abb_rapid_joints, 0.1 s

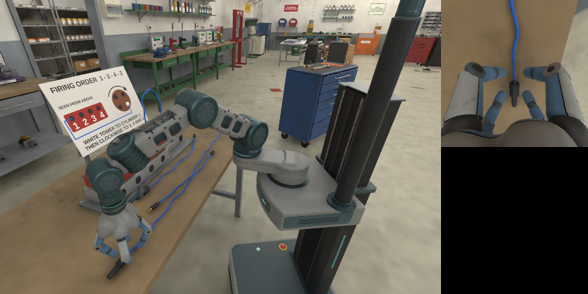R joints 22 -56 50 68 0 62 -73, 620 219 38, 0 0 -100, -31 95 0, 54, tips 0 -37 157, 36 0 157, 0 36 157, -37 0 157. Torso joints 573. Base. Camera 393 672 617, -9 -87 -49, -99 10 0
MoveAbsJ [21.6,-56.1,50.2,68.2,-0.3,61.7,-73.3], vmax, fine, tool0;
g_MoveTo 54.1;
Set_thumb [0.0,-36.7,157.1];
Set_index [36.0,0.0,157.3];
Set_middle [0.0,36.4,157.3];
Set_ring [-37.1,0.0,157.0];
Set_torso [572.6];
Set_base [0.0,0.0,0.0];

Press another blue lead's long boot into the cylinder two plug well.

MoveAbsJ [21.9,-56.5,51.6,68.9,-0.1,59.2,-73.2], vmax, fine, tool0;
g_MoveTo 46.1;
Set_thumb [0.0,-31.7,156.1];
Set_index [27.0,0.0,155.2];
Set_middle [0.0,27.4,155.3];
Set_ring [-28.1,0.0,155.0];
